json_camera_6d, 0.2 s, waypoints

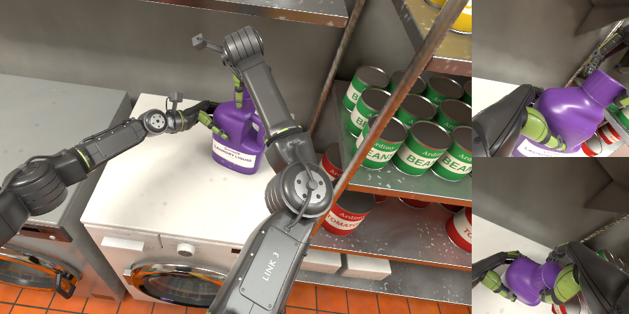R 19 -165 801, -9 63 78, 35 -71 61, 55, tips 11 7 124, 24 75 125, 7 78 125, -10 43 56, -22 42 51. L -23 -99 896, 88 38 28, -13 76 -64, 91, tips 14 6 125, 21 -101 125, 4 -99 125, -13 -100 122, -28 -94 108. Camera 791, 8 -62 -78
{"right": {"position": [0.019, -0.165, 0.801], "rotation": [-0.933, -0.326, 0.153, 0.348, -0.709, 0.613], "gripper": 0.055, "thumb": [0.011, 0.007, 0.124], "index": [0.024, 0.075, 0.125], "middle": [0.007, 0.078, 0.125], "ring": [-0.010, 0.043, 0.056], "little": [-0.022, 0.042, 0.051]}, "left": {"position": [-0.023, -0.099, 0.896], "rotation": [0.454, -0.525, -0.719, -0.128, 0.761, -0.636], "gripper": 0.091, "thumb": [0.014, 0.006, 0.125], "index": [0.021, -0.101, 0.125], "middle": [0.004, -0.099, 0.125], "ring": [-0.013, -0.100, 0.122], "little": [-0.028, -0.094, 0.108]}}

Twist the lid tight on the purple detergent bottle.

{"right": {"position": [0.020, -0.167, 0.798], "rotation": [-0.935, -0.320, 0.150, 0.342, -0.712, 0.613], "gripper": 0.076, "thumb": [0.015, -0.004, 0.123], "index": [0.024, 0.092, 0.125], "middle": [0.007, 0.093, 0.125], "ring": [-0.010, 0.042, 0.058], "little": [-0.021, 0.040, 0.054]}, "left": {"position": [-0.023, -0.101, 0.896], "rotation": [0.455, -0.525, -0.719, -0.120, 0.764, -0.634], "gripper": 0.096, "thumb": [0.015, 0.023, 0.117], "index": [0.021, -0.115, 0.119], "middle": [0.004, -0.115, 0.120], "ring": [-0.013, -0.115, 0.117], "little": [-0.029, -0.112, 0.097]}}
